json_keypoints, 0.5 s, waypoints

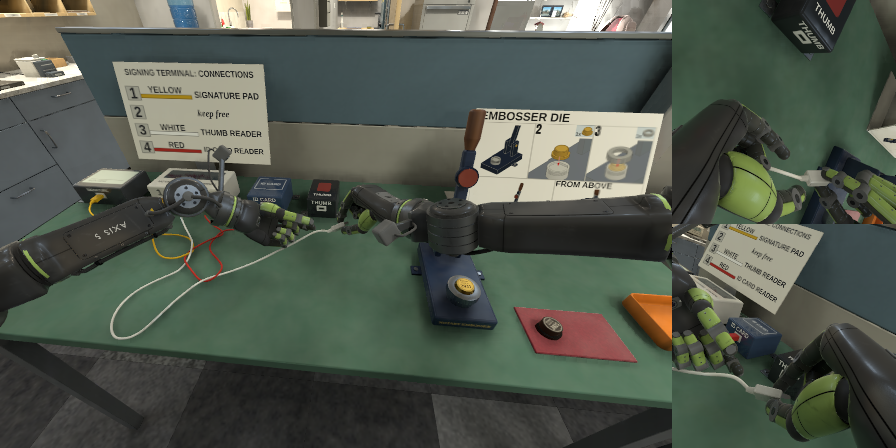R 523 33 116, 25 52 -82, 75 43 51, 0, tips 16 35 124, 16 56 125, 6 44 65, -10 41 58, -22 40 53. L 520 106 112, -5 -100 -8, -58 -4 82, 16, tips 14 -25 124, 15 -69 125, 6 -44 74, -10 -40 66, -22 -39 59. Base. Head 5 39. Camera 107 11 453, 77 7 -63, 9 -100 0
{"right": {"points": [492.8, -29.4, 214.0, 515.6, 28.6, 110.9, 530.6, 37.3, 121.1], "thumb": [15.6, 34.9, 123.9], "index": [16.1, 55.8, 125.3], "middle": [6.3, 44.2, 64.9], "ring": [-9.7, 41.5, 58.1], "little": [-21.6, 40.5, 53.1]}, "left": {"points": [525.7, 225.8, 121.4, 509.4, 105.7, 126.3, 530.3, 107.1, 96.9], "thumb": [14.4, -25.2, 124.4], "index": [15.0, -68.9, 125.3], "middle": [6.2, -43.5, 74.0], "ring": [-9.7, -40.2, 65.9], "little": [-21.6, -38.7, 59.4]}, "base": [0.0, 0.0, 0.000], "head": [0.094, 0.681]}

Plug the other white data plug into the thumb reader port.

{"right": {"points": [494.2, -32.9, 213.2, 517.1, 25.2, 110.3, 532.1, 33.8, 120.4], "thumb": [16.3, 40.9, 122.4], "index": [17.5, 49.1, 123.3], "middle": [6.3, 44.1, 64.7], "ring": [-9.8, 40.9, 58.6], "little": [-21.2, 40.0, 53.8]}, "left": {"points": [526.8, 222.6, 121.3, 510.6, 102.5, 125.9, 531.1, 103.9, 96.9], "thumb": [14.5, -25.2, 124.4], "index": [14.8, -68.4, 125.1], "middle": [5.7, -43.5, 73.7], "ring": [-9.7, -40.2, 65.8], "little": [-21.5, -38.7, 59.4]}, "base": [-0.1, 0.1, 0.000], "head": [0.092, 0.681]}
